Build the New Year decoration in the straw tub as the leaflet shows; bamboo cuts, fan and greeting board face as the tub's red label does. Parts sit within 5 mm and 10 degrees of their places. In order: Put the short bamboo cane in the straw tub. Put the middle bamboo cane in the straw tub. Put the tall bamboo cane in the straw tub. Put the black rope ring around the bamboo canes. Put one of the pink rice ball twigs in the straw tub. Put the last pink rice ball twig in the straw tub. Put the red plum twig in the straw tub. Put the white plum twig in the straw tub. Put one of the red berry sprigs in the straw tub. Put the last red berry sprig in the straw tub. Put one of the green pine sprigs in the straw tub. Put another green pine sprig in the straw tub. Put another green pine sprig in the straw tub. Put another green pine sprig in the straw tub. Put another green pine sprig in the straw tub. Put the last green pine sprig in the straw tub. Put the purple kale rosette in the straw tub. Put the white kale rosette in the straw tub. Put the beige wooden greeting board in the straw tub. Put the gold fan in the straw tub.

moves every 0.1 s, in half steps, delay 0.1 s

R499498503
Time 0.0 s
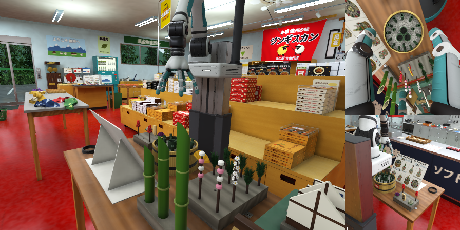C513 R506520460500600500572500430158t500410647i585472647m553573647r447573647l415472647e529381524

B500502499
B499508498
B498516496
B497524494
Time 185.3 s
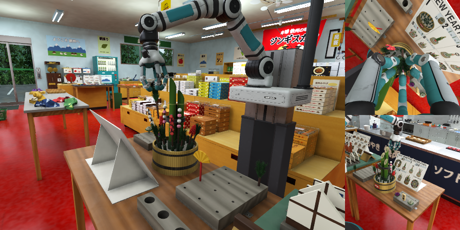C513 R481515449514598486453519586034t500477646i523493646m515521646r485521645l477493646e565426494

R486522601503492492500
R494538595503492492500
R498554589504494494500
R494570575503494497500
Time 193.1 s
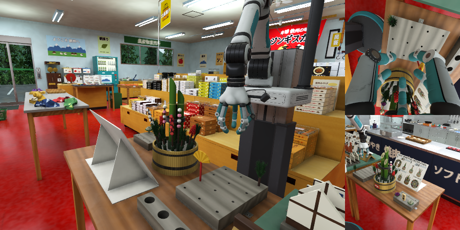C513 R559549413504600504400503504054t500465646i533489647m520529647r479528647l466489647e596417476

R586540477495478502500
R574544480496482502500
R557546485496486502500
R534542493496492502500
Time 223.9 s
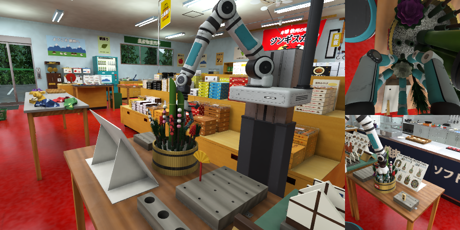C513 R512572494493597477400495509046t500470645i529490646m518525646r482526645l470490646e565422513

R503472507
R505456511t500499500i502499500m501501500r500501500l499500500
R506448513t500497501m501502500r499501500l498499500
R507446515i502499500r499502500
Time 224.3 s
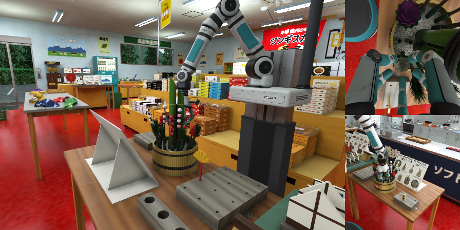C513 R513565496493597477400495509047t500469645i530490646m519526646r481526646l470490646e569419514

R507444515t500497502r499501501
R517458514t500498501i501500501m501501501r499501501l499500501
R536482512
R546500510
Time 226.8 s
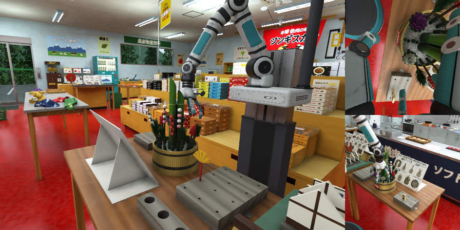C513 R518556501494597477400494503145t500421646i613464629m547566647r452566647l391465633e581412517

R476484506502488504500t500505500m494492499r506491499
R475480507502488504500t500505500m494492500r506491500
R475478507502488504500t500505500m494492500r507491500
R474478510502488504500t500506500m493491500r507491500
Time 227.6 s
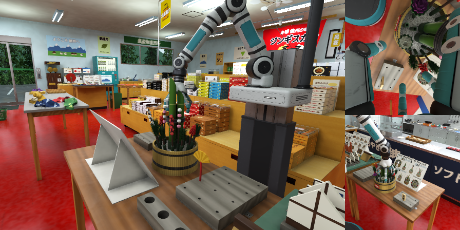C513 R506549506493597478402490484100t500437647i613463629m532545647r467545646l391465633e579412518

R474500529503490503500t500508500m493490500r507490500
R476502530505490502500t500509500m493490500r507490500
R478502530504490500500t500510500m493490500r507490500
R478504530504490500500t500510500m493490500r507490500
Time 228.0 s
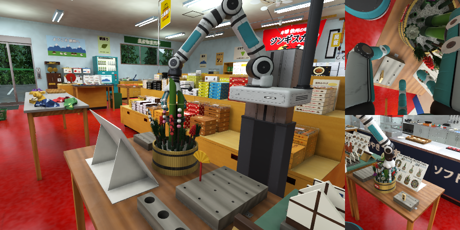C513 R500550513494598481404489476074t500447647i613463629m524533647r476534647l391465633e575415520

R479506531505488502500t500511500m493490500r507490500
R482508532505490502500t500511500m493490500r507490500
R482508532504490500500t500511500m493490500r507490500
R481510531504490500500t500511500m496495500r506492500
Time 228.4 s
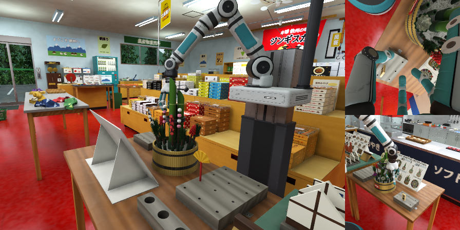C513 R496552520495599484406490468047t500461647i613463629m516522647r483522647l391465633e571418522

R481512531504490500500t500511500m496495500r503496500
R480512529505492502500t500512500r503497500
R479512527505492502500t500512500
R479512527504490500500t500503498m497496498r503496498l497499497
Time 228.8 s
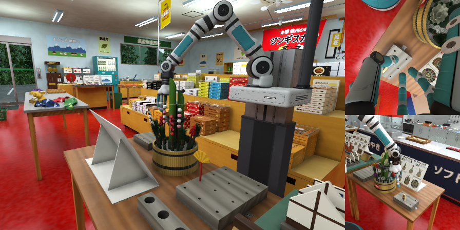C513 R491555526496599487409491461028t500474647i613463629m512516647r488517647l391465633e566421524

R477512528504490500500t500508495i496501504m494491495r506491495l499499499
R479512527505492502500t500502500i500500499m500500499r500500499l496499496
R479512527505492502500t500504500i499500501m499498499r501498499l496499497
R479514527505492502500t500507498i498501502m497496498r503496498l499500499
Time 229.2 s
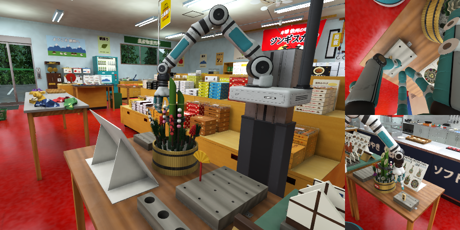C513 R485558532497599490412492454016t500481645i611464631m509512645r491512644l391465633e562425527

R478516525505492502500t500512494i496501504m494492495r506492495l503501503
R478516525505492502500t500497502i503499497m503504502r497504502l498499497
R480516524504492500500t500494504
R480516524503492501500t500492505
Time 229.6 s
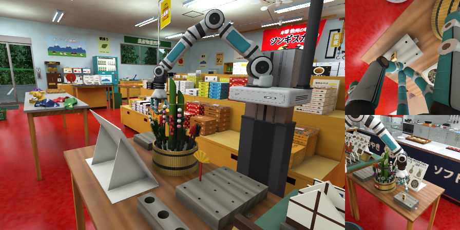C513 R480562538496600493415493448010t500486643i609464632m508510644r492510644l391465633e557430529

R480518524503492503500
R481520522505492502500l499500500
R484524518504492500500l499500500
R490528516503494501500
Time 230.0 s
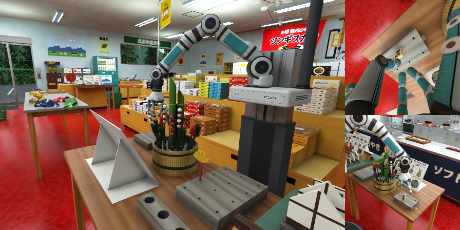C513 R475567543496600496418495443022t500481647i613463629m511515646r489515646l387463629e553435531

R494528511
R498520505
R501510502503500501500
R502500499
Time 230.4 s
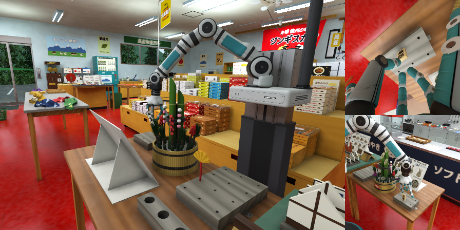C513 R474572545496600496419495441022t500481647i613463629m511515646r489515646l387464629e549440532

hold
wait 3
R504496498
hold
hold
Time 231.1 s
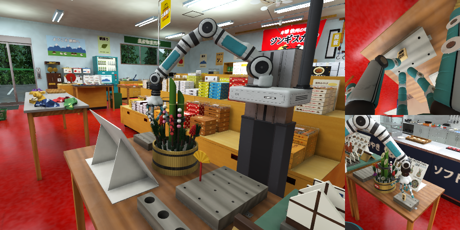C513 R474572545496600497419495441022t500481647i613463629m511515646r489515646l387464629e549440532

hold
R503516501
R501536502
R500546500
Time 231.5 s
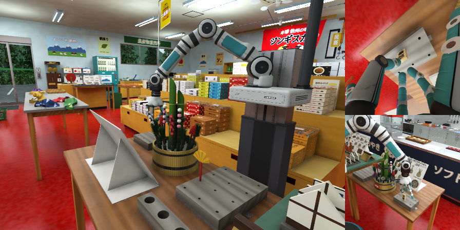C513 R474575545496600497419495441022t500481647i613463629m511515646r489515646l387464629e549441532

R502544499t500502500m499499501r501500501
R504536500t500505500m497497501r503497501
R503524501t500505500m497496500r503496500
R502512499t500505500m496495500r503495500
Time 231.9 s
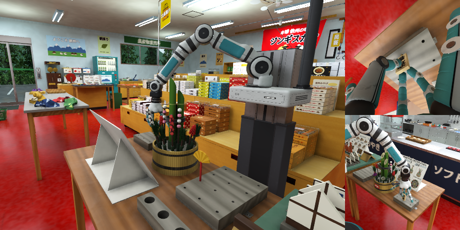C513 R474584545496600497420495441018t500484647i613463629m510514647r490514647l387464629e545447533

Rt500505499m496495499r503495499
Rt500505500m496495500r503495500
Rt500502500m496495500r504495500
Rt500505497i499500501m497495497r503496497l501500501
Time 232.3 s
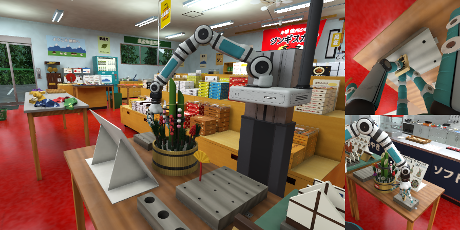C513 R474585545496600497419495441009t500488647i613463629m507510648r492510648l387464629e544448533

R503494501t500515489i495502504m491488490r508489490l504501504
R503476501t500524482i494502505m487482483r513483484l506502505
R502456499t500525482i494502505m486481483r513482484l506502506
R502444499i494502505m487481484r513482485l506502505
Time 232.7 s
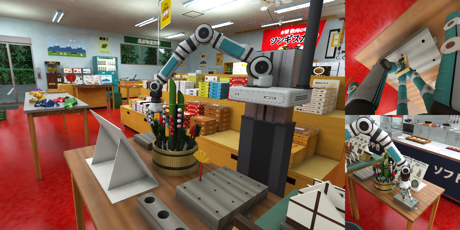C513 R473582545496600497419495441005t500490646i608465633m506509646r494509646l391465633e545447533

R504438498i494502505l506502505
R508434494i494502505l506502505
R515434485i494502504l506502504
R535436465499498498500i494502504l503501502
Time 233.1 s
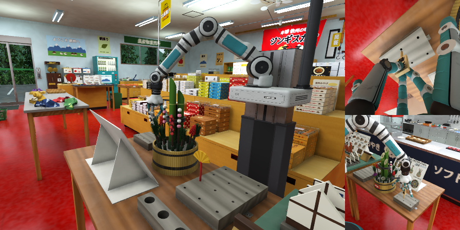C513 R474569544496600497419495441005t500490645i602467638m506509646r494509646l398467638e550439531

R551440447501498497500i494502503
R559446436501498497500i494502503l504501502
R565452434501496497500
R566456433t500523483i494502503
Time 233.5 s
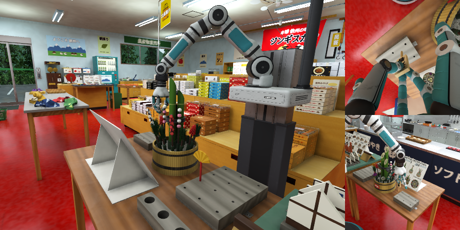C513 R485556532497600498420496440005t500490645i594469642m506509646r494509646l402468641e560426525

R567458430498498496500m488480484l504501502
R567460430498496496500l504501502
R567460430501496497500
R567462430l504501502
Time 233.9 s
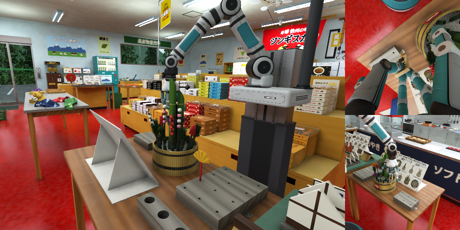C513 R500548517498600498422498438005t500490645i590471645m506509646r494509646l407470643e573416518

R567464430499496498500
R567468430
R564476427498496501500
R555496423496496502500
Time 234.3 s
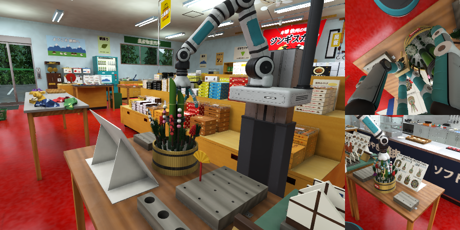C513 R515540501498600499423498436005t500490645i590471645m506509646r494509646l410470645e587409513

R544516423496496502500
R528538439496498502500
R511550462
R503548483498498501500
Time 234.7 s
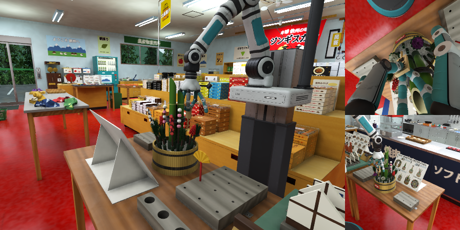C513 R523546486497600497425496434005t500490645i590471645m506509646r494509646l410470645e592408509

R500536496
R501518502498500501500
Rr512481485l501501500
hold
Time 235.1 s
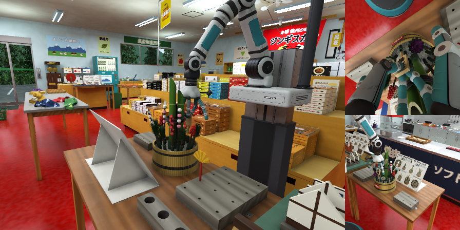C513 R523552485496600497425495434005t500490645i590471645m506509646r494509646l410470645e586410506

R501498502
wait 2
R501500502
R500500504
hold
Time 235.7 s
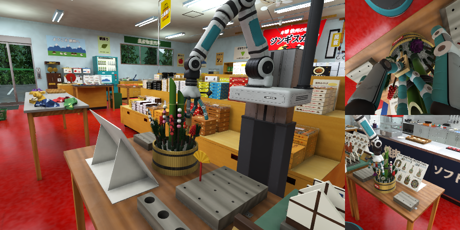C513 R523553485496600497425495434005t500490645i590471645m506509646r494509646l411471645e586410506

R501498502
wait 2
R502500504
R504504505
R504508505
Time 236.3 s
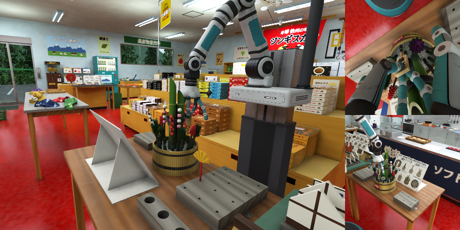C513 R523553485496600497425495434005t500490645i590471645m506509646r494509646l411471645e585410506

R502510504m489479483r511481485
R501510502
R501510502
R501510502
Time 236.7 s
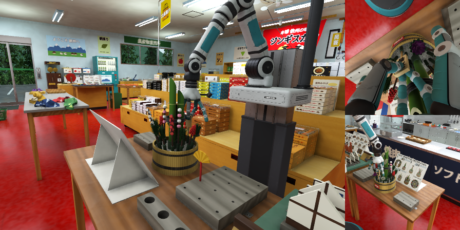C513 R523555485496600497425495434005t500490646i590471645m506508646r494509646l411471645e584411506

R501508502
R501508502
R501510502499500503500
R501510502495500504500
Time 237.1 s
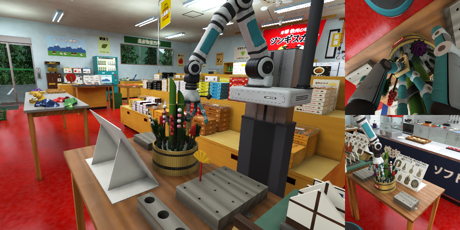C513 R523558485496600496425495434005t500490646i590471645m506508646r494509646l411471645e582412505

R503508501495500504500
R503508501496500506500
R503510501496500506500
R501510502495500504500
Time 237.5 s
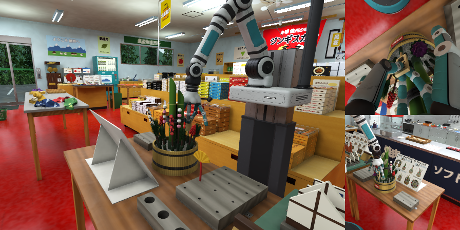C513 R523560485492600494426490434005t500490645i590471645m506508646r494509646l411471645e581412505

R501508502494500505500
R501508502494500507500
R501510502496500506500
R501510502497500503500
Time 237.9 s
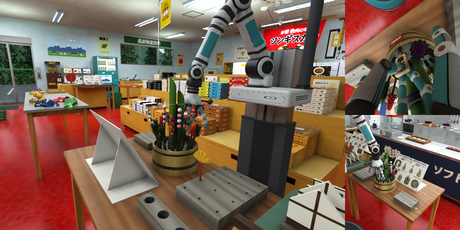C513 R523562485489599490426485434005t500490645i590471645m506509646r494509646l411471645e580413506

R501510502
R501508502t500512493m494488493r506490494
Rt500499500m500499500r500499500
R500500500m500501500r499500500
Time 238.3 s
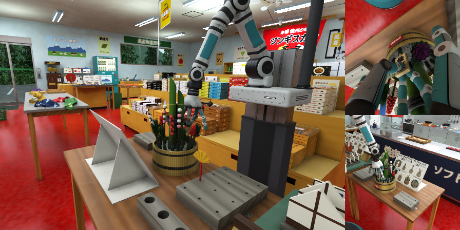C513 R523564485488599489426484435006t500490645i590471645m506509647r494510646l411471645e578414505

Rm500500499r500500499
Rt500500499m500500499r500500499
Rt500499499m501500499r500500499
Rt500498499m501501499r499501499
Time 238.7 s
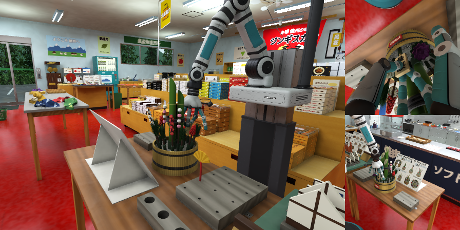C513 R523565485488599489426484435009t500488645i590471645m507511647r493511647l411471645e578414505

R503490503
R503472503
R507458506i503499499m501501500l497499499
R514450511t500499501i512496493m501501500l488496493
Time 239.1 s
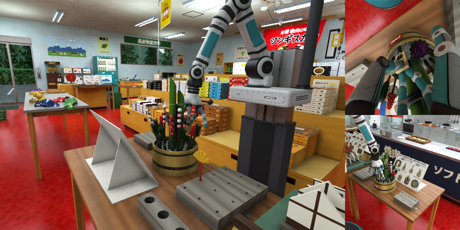C513 R523561485488599489426484435012t500486645i590471645m508511646r492512646l411471645e581412506

R524448505502500499500t500499502i513496492r499501501l487496492
R535448486504500500500t500498502i513496492l487496492
R543454459509500500500t500499501i512496491l489496492
R543460430512500501500i510497492l492497494
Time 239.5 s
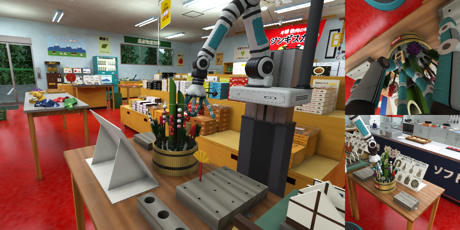C513 R529550484487599492426485434014t500485647i604466637m509512646r491512646l397467637e593407509

R539470410514500502500t500498500i507498494m502502500r498502500l492497494
R530480401517500503500
R519492397518500505500t500498500i502499498l496499497
R512504396519502507500m501501501
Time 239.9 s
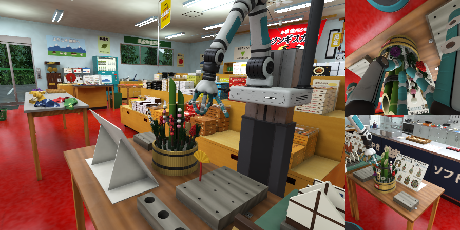C513 R537544464484599504427491433018t500483647i612464630m510514646r490514646l388464630e601406504

R509514397517502508500
R509520397518502510500
R509524397519502513500
R510528399518504516500
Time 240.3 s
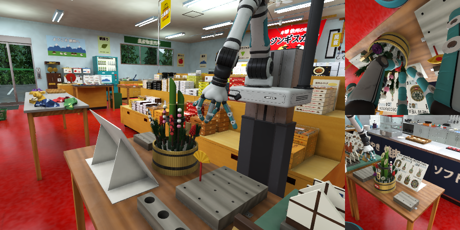C513 R539547441477596519426496433020t500482647i612463629m511515647r489514646l387464629e596411487

R510532401517504519500
R511532403518502520500
R511536403518502520500
R510540406516502521500
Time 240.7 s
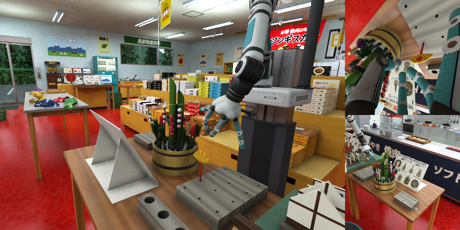C513 R540554419465587534425495434020t500482647i612463629m511515647r489515646l387464629e594425465

R507544418516502521500
R504544435513502520500
R495542460509500516500
R489536490
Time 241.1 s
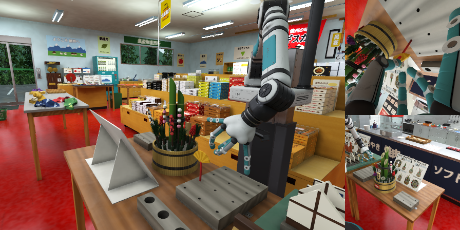C513 R541564402453576544425492435020t500482647i612463629m511515647r489515646l387464629e595444446

R487524506499498503500
hold
hold
R501498502500500500500
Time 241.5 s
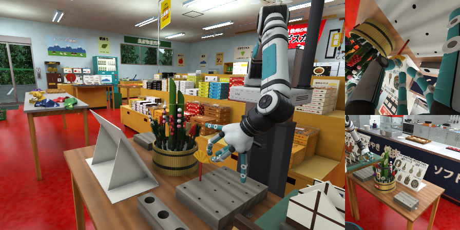C513 R539569402451575545425490434020t500482647i612463629m511515647r489515646l387464629e594450443

hold
hold
R490514516
R481530526t500502500m498498500r501499500
